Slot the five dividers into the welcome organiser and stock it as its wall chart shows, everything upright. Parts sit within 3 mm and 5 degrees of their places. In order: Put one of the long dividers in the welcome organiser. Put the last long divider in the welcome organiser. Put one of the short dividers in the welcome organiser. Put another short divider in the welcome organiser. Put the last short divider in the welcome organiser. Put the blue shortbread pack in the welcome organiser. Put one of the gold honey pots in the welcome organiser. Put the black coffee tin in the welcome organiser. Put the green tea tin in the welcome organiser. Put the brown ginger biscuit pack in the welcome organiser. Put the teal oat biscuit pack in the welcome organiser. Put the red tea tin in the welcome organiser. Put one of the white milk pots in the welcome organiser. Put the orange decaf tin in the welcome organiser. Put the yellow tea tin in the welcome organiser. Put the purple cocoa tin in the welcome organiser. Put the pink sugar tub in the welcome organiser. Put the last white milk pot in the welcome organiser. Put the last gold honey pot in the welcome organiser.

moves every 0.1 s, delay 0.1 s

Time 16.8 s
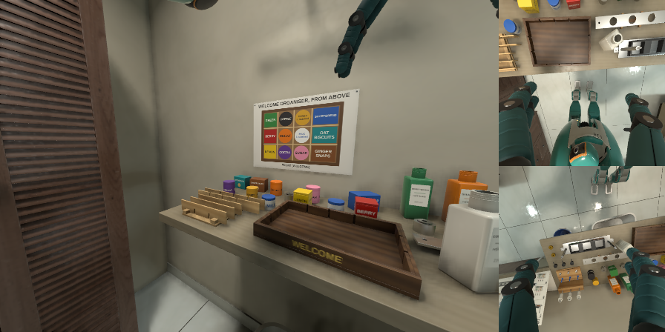C509 R619448249499600500424499565126t500425646i512574647m488574647e600425185 L550471306501600500577500436126t500575646i512427647m488427647e480438317 E540508

L484514520500489501500t500488500i500512500m500512500e477493507
L477520529501485501500t500490500i500511500m500511500e471497511
L470524538501479501500t500493500i500511500m500511500
L465526544500476501500t500494500i500511500m500511500
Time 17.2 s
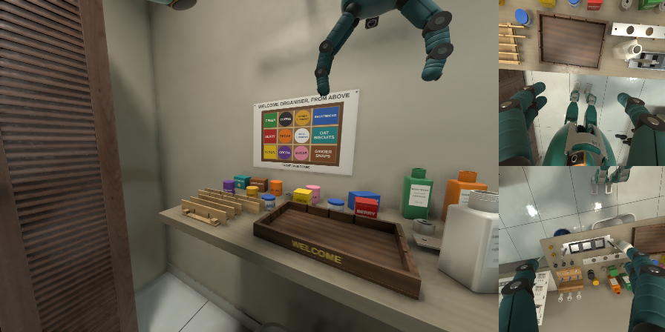C509 R619448249499600500424499565126t500425646i512574647m488574647e600425185 L543478316499600501587501451105t500562646i512440647m488440647e472437320 E540508

L463526548500474501500t500494500i500511500m500511500
L462526548501474502500t500494500i500511500m500511500
L462526547501474502500t500493500i500511500m500511500
L463526547500474502500t500492500i500511500m500511500
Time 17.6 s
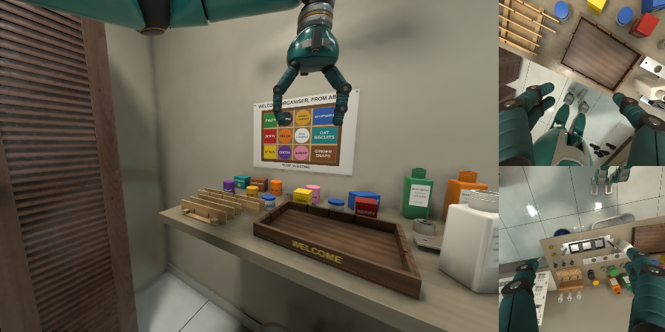C509 R619448249499600500424499565126t500425646i512574647m488574647e600425185 L525490338497600500600503492082t500554646i512455647m488455647e453444327 E540508

L463526547500474502500t500491500i500512500m500512500
L463526548500474502500t500491500i500512500m500512500e477510504
L463526548500474501500t500491500i500512500m500512500e481509503
L463525547500474501500t500492500i500512500m500512500
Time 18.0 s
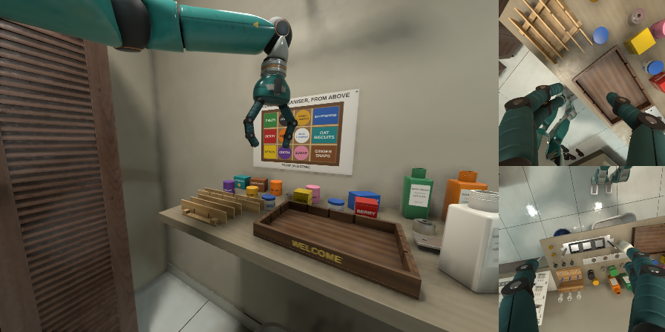C509 R619448249499600500424499565126t500425646i512574647m488574647e600424185 L509502359495600498595506530058t500543646i512468647m488468647e444449330 E540508

L462525547500475502500t500489500i500513500m500513500
L462527548500475502500t500488500i500513500m500513500
L464526547500474502500t500488499i500506499m500506499
L464526546500475501500t500487499i500506499m500506499
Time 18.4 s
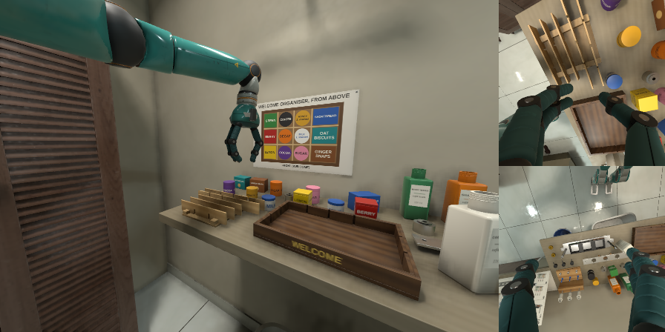C509 R619449249499600500424499565126t500425646i512574647m488574647e600425185 L495512377494600495580508560034t500532646i512481647m488481647e441454331 E540508

L468525540500478501500t500487500
L474522533500482501500t500494500i500501500m500501500
L483516523500487501500t500493497i500507498m500507498
L490510514501493501500t500497500i500501501m500501501
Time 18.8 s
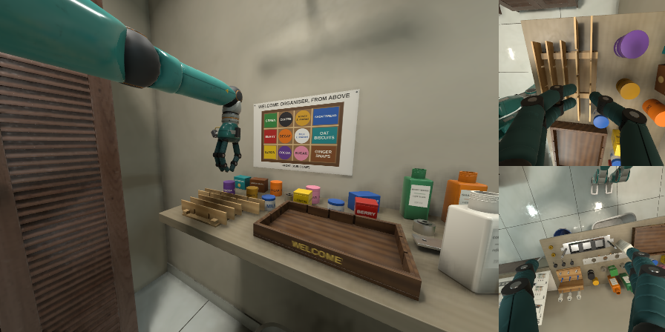C509 R619449249500600500424499565126t500425646i512574647m488574647e600425185 L482522393495600492557510581019t500520646i512484646m488484646e447463333 E540508

L496505507501497500500t500492498i500505499m500505499
Lt500485494i500509496m500509496
Lt500501500i500499500m500499500
Lt500504503
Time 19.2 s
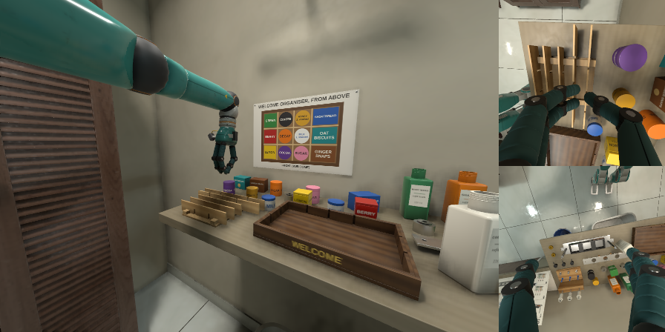C509 R619448249500600500424499565126t500425646i512574647m488574647e600425185 L480524396495600492554509584000t500508641i512492644m488492644e450465333 E540508

L501501500i500493503m500493503
L503507500t500503502
L506515499
L507524499
